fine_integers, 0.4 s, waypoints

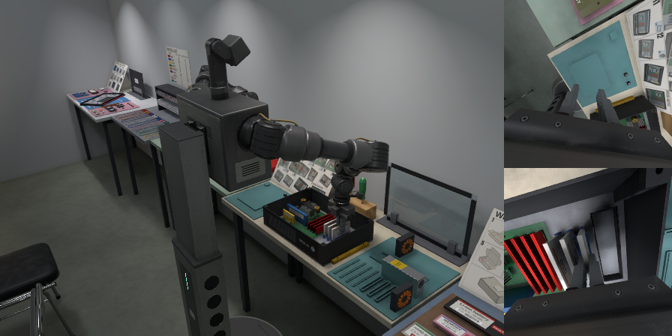R 462 -176 61, 0 0 -100, 2 -100 0, 6. L 372 374 232, 0 0 -100, 80 -61 0, 33. Base. Camera -601 -1277 1054, 46 78 -42, 84 -53 -7
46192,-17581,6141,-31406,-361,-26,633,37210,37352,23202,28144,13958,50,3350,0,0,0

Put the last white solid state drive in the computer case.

46307,-17569,6128,-31406,-361,-16,2133,37218,37346,23201,28144,13958,49,3350,5,-2,3
